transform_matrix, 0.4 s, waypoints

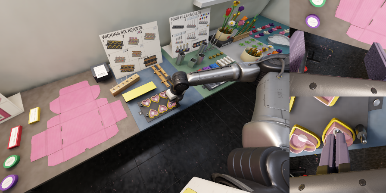R 371 -374 839, 0 0 -100, -17 -99 0, 1. L 620 407 1043, 0 0 -100, 0 -100 0, 94. Camera 215 -42 1399, 42 -32 -85, -61 -79 0
right matrix: 0.986 -0.170 -0.001 0.371 -0.170 -0.986 0.002 -0.374 -0.001 -0.002 -1.000 0.839; gripper: 0.001
left matrix: 1.000 0.001 0.000 0.620 0.001 -1.000 0.000 0.407 0.000 0.000 -1.000 1.043; gripper: 0.094

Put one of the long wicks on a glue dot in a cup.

right matrix: 0.986 -0.170 -0.001 0.371 -0.170 -0.986 0.002 -0.374 -0.001 -0.002 -1.000 0.838; gripper: 0.020
